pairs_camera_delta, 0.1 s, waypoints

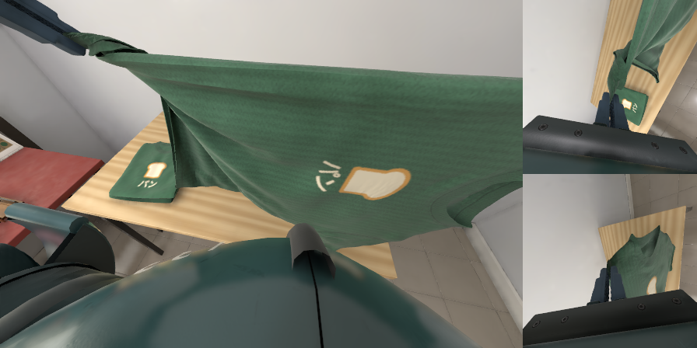R 352 -65 134, 14 -6 99, -14 99 8, 5. L -238 -167 216, 16 -5 99, -13 99 7, 4. Base. Head 12 50. Camera 627, 0 -64 -77

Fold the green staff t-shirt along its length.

R: position x=+4 y=-3 z=+19 rotation rx=-0.1 ry=+0.0 rz=-0.1 grip=+1 | L: position x=+3 y=-3 z=+20 rotation rx=+0.8 ry=-0.1 rz=+0.0 grip=+2 | base forward=+0 left=+0 turn_left=+0.0 | head pan=-0.1 tilt=-0.2
